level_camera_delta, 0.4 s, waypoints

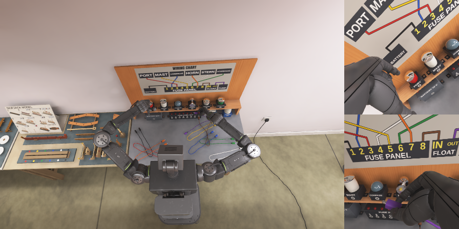R 118 1210 701, -72 68 13, 19 2 98, 3, tips 14 28 104, 15 49 106, 6 38 52, -8 36 47, -18 35 43. L -239 1107 694, 0 100 0, 1 0 -100, 60, tips 13 11 103, 13 -88 104, 5 -37 63, -8 -34 55, -18 -32 50. Base. Camera 1538, -6 87 50, 100 6 0

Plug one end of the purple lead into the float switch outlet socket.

R577605510489563484497t502521492i502479491r500499500l500500500 L500500500500500500499t500500500i500499500m500500500r500500500l500500500 B500500500
